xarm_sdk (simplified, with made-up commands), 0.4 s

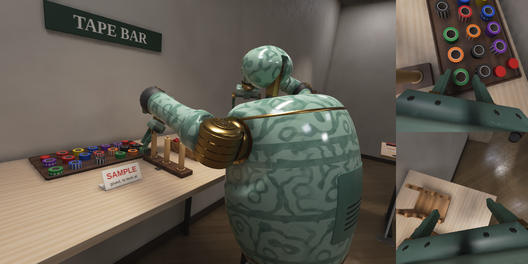R 489 -324 240, 32 -38 -87, -76 -65 0, 110. L 669 159 52, 13 49 -86, 96 -27 -1, 50. Base. Camera -220 602 345, 74 -64 -22, -64 -77 8
right.set_servo_cartesian([488.9, -324.1, 240.1, 179.9, -30.1, -49.8])
right.set_gripper_position(850)
left.set_servo_cartesian([669.3, 159.2, 51.7, -179.3, -30.4, 74.0])
left.set_gripper_position(386)
base.move(0.0, 0.0, 0.0)

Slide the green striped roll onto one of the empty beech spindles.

right.set_servo_cartesian([489.0, -324.0, 240.0, 179.9, -30.1, -49.8])
left.set_servo_cartesian([668.6, 159.8, 21.1, -179.4, -30.4, 74.0])
base.move(0.0, -0.1, 0.0)
